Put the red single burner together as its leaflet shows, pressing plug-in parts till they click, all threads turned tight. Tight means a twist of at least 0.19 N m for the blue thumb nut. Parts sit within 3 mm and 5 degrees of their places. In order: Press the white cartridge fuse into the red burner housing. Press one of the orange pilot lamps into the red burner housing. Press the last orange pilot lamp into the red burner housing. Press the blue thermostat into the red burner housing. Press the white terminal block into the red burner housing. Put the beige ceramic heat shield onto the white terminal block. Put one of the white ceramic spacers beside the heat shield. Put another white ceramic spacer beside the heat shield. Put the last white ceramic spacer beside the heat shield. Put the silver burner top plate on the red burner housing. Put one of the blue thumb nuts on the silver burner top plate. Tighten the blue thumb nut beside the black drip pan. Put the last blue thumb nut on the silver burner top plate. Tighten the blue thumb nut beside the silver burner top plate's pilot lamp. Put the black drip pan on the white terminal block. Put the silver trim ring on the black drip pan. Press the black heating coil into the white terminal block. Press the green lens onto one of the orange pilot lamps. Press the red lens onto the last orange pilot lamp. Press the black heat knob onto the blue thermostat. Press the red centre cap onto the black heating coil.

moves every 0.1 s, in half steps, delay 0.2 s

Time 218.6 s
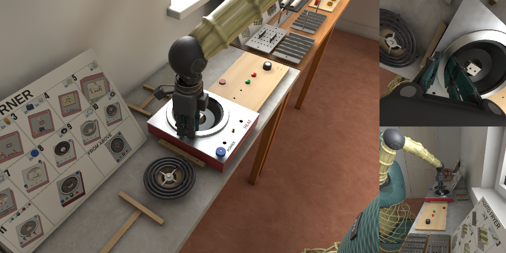C548 R504649379500600500532500595020e600534427

hold
hold
R497476492500502500505
R491456479500504500527
R483458448502514499500e481472462
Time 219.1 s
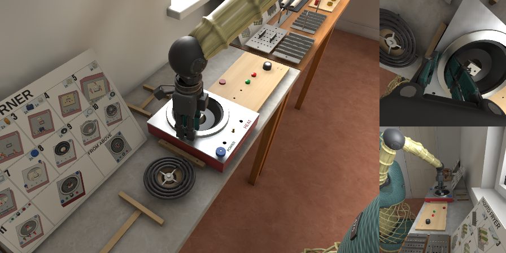C548 R504649379500600500532500595030e599534427

R472478421502524499521e453472443
R466504413502528499500e440478435
R470524422500528500500e439488441
R482532451498520501500
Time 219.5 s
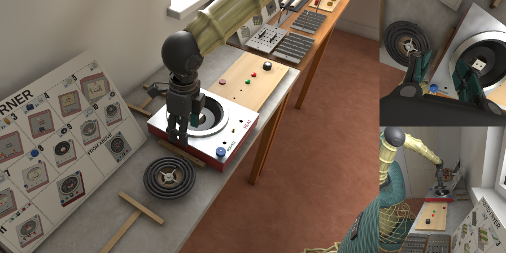C548 R501642369500600500541499591069e595529419

R490530477498510501500
R498524494
R499516498500502500500
hold
